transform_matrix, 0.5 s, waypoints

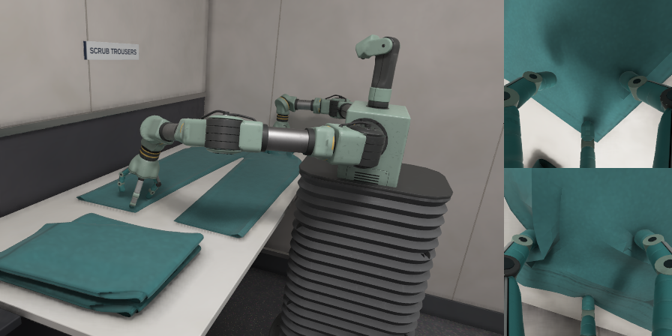R 466 -594 819, 1 0 -100, 100 -1 1, 116, tips 0 -68 151, 58 33 151, -55 32 151. L 703 291 825, 34 0 -94, -48 -86 -17, 80, tips 0 48 147, 41 -24 147, -41 -24 147. Base. Camera 25 1210 1299, 29 -91 -31, -94 -33 8
right matrix: 0.008 1.000 0.008 0.466 1.000 -0.008 -0.001 -0.594 -0.001 0.008 -1.000 0.819; gripper: 0.116; thumb: 0.000 -0.068 0.151; index: 0.058 0.033 0.151; middle: -0.055 0.032 0.151
left matrix: 0.809 -0.477 0.343 0.703 -0.507 -0.862 -0.003 0.291 0.297 -0.172 -0.939 0.825; gripper: 0.080; thumb: 0.000 0.048 0.147; index: 0.041 -0.024 0.147; middle: -0.041 -0.024 0.147
base: 0.000 0.000 0.000

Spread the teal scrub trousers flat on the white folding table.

right matrix: 0.010 1.000 -0.002 0.464 1.000 -0.010 0.001 -0.595 0.001 -0.002 -1.000 0.811; gripper: 0.088; thumb: 0.000 -0.056 0.149; index: 0.044 0.025 0.149; middle: -0.044 0.025 0.149
left matrix: 0.809 -0.478 0.343 0.703 -0.508 -0.861 -0.001 0.291 0.296 -0.174 -0.939 0.824; thumb: 0.000 0.047 0.146; index: 0.042 -0.024 0.147; middle: -0.042 -0.024 0.147
